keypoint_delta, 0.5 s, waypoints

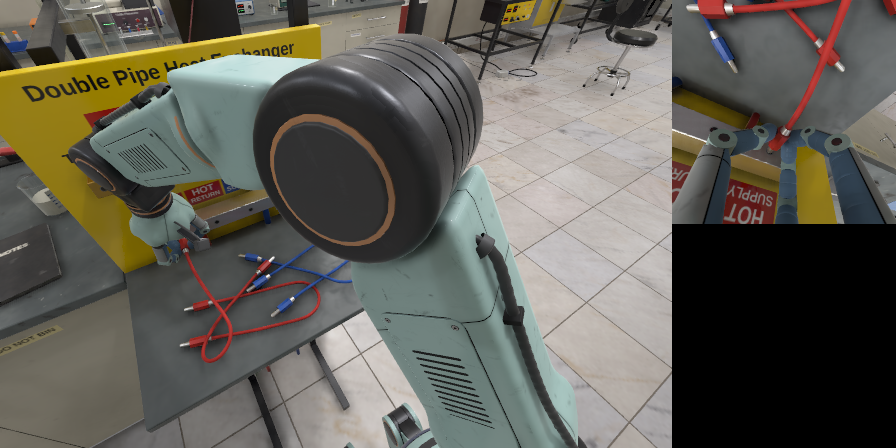R -300 451 367, -14 97 21, -88 -3 -48, 9, tips 0 -17 145, 6 8 141, -3 8 140. Base. Head -31 46. Camera 1462, 0 72 69, 100 0 0

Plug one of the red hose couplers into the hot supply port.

R496501508523500513476499487t500538471i467477462m529476464 B500500500
